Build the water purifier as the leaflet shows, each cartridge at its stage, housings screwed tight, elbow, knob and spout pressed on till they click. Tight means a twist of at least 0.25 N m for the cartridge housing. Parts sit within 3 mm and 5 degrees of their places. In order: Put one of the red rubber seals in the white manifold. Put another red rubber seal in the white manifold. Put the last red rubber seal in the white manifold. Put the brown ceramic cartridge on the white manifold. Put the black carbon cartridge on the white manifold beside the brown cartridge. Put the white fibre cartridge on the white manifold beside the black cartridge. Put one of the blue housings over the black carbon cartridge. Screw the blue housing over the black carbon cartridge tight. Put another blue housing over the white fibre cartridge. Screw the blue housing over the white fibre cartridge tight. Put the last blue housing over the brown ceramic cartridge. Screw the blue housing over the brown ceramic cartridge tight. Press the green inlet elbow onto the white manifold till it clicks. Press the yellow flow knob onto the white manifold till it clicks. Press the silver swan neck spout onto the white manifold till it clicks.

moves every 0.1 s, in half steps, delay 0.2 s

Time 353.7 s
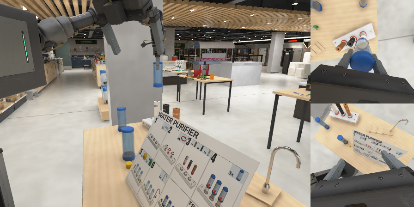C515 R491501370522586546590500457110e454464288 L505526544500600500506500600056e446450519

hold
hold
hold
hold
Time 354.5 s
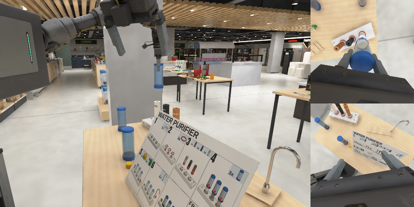C515 R492501372522587545590500457110e455464289 L506528546500600499505501600056e446450520

R503500502 L500500503 B517501541
B519501544
B515500533
B508500515
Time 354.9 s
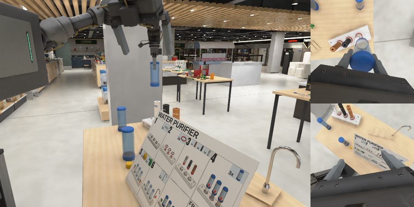C515 R497500379519586547593500463110e466464296 L498526554500600500498500600056e441450526

L494490489
hold
hold
hold
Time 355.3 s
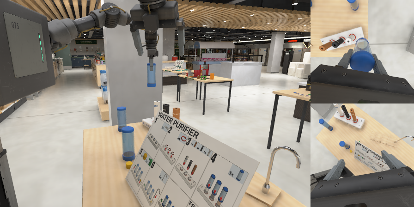C515 R504501391515587547595500469110e477464303 L494528565500600499492501600056e438450531

L504508510
hold
hold
hold
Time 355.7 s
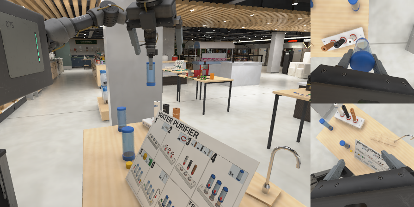C515 R503501389516586548595500469110e476464303 L493527563500600500492500600056e438450530

hold
hold
B498500495
B492500481
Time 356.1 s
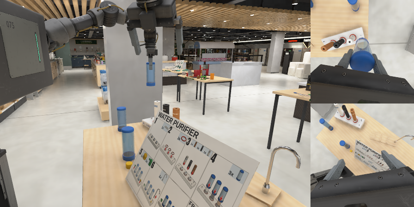C515 R502501389516586548595500469110e477464303 L493526563500600500492500600056e438450530

B485500464
R493498490 L496492490 B481501455
R489496485e496492496 B483501460
B489500476
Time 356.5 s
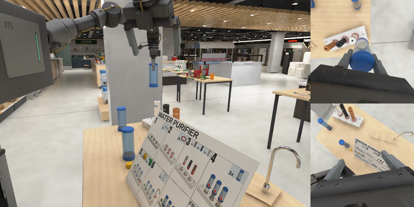C515 R500501384518587546593500464110e468464297 L499528558500600499497501600056e441450526

R503500505
Re507508508 L505512516
L506512515
hold
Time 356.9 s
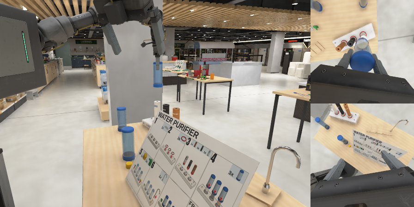C515 R490500369522586546590500457110e454463288 L504525543500600501505499600056e446450519

hold
hold
hold
L502502504
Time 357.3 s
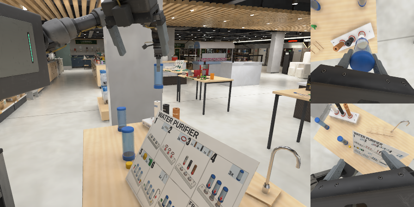C515 R492501372521587545590500457110e455464289 L505527546500600499505501600056e446450520

hold
hold
B501500502
B505500513
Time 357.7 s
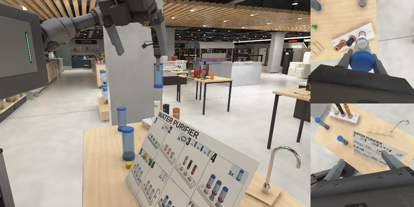C515 R492501372522586545590500457110e455464289 L505527546500600500505500600056e446450520

B512500530
R503500505e497494498 L501502506 B518501543
L504508511 B519501544
B514500532
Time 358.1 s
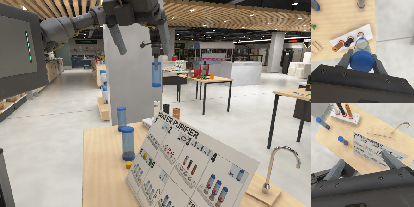C515 R494500375520586547592500460110e461464293 L501526550500600500501500600056e444450523

B506500514
R490496484 L493488487
L492484483
hold
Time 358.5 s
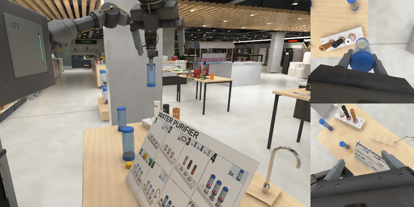C515 R504501392515587547595500469110e477463303 L493529566500600499492501600056e437450531

hold
R506504511
hold
hold
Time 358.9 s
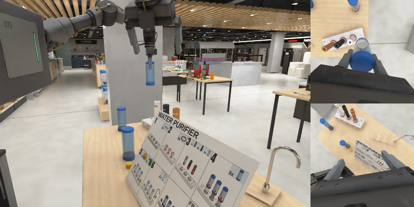C515 R502500388516586548595500469110e476463303 L492526563500600500492500600056e437450531

hold
hold
hold
B497500493
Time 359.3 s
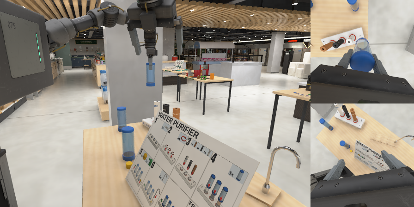C515 R502501390516586548595500469110e476463303 L493527564500600500492500600056e437450531

B490500477
B484501461
R491496489 L496490490 B481501454
B484501461
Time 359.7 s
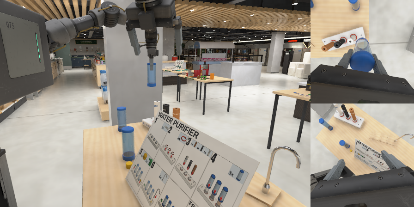C515 R501501387516587547594500467110e472463300 L496528561500600499494501600056e439450529

B491500480
L502506507
R511504519 L505514516
hold
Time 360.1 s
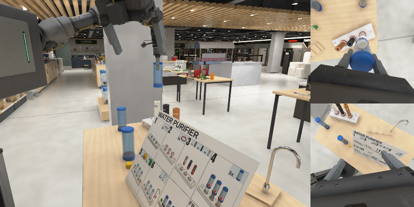C515 R490500369522586546590500457110e454463288 L504525543500600501506499600056e446450519

hold
hold
hold
hold
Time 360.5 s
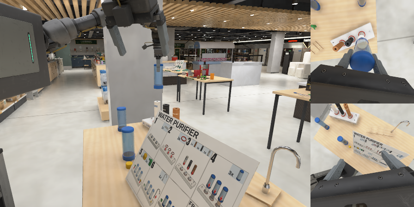C515 R493501373521587545590500457110e455463289 L505528547500600499505501600056e445450520

hold
hold
L500500503
B501500503
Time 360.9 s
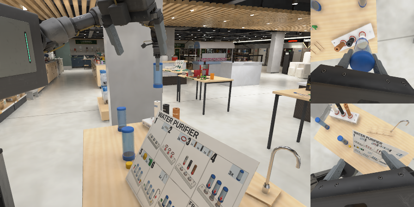C515 R492501371522586546590500457110e455463289 L505527545500600500505500600056e445450520

B506500515
B514500532
R505502507 L501504506 B519501544
B518501544
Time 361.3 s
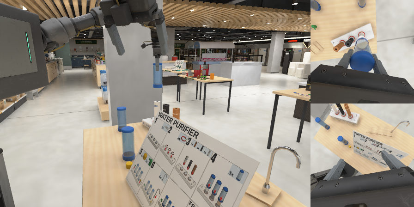C515 R492501373521586546591500458110e457463290 L503526547500600500504500600056e445450521

B512500531
hold
R487494484 L493486487
R489494480
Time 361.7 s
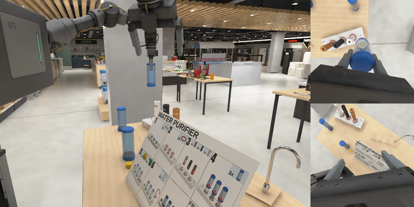C515 R504502391515587547595500469110e476463303 L493528565500600499492501600056e437450531

hold
hold
L504510510
hold
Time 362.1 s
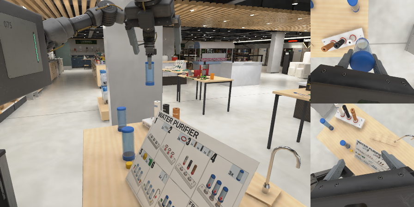C515 R501500388516586548595500469110e476463303 L492526562500600500492500600056e437450531

hold
hold
hold
hold
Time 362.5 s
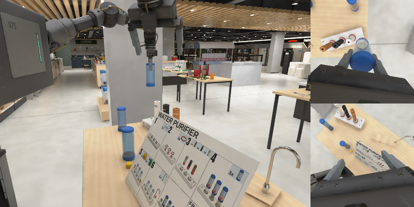C515 R503501390515587548595500469110e476463303 L492528564500600499492501600056e437450531

B496500492
B490500476
L497496497 B483501459
R491496489 L494490489 B481501453
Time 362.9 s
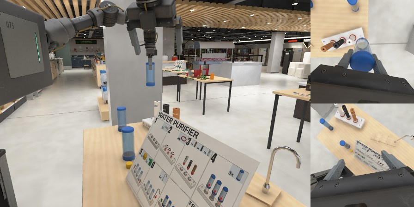C515 R502501389516586548595500469110e475463302 L493527563500600500492500600056e437450530

L496490486 B484501461
B492500480
L504506508
L507512518
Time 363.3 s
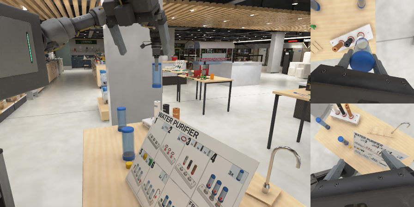C515 R492500371522586546591500458110e456463289 L503526545500600500504500600056e445450520

R507502513
hold
hold
hold
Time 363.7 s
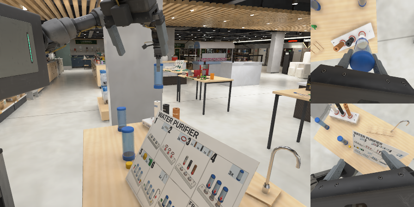C515 R493501373521587545590500457110e454463289 L505528546500600499505501600056e445450520

hold
L502504504
hold
hold
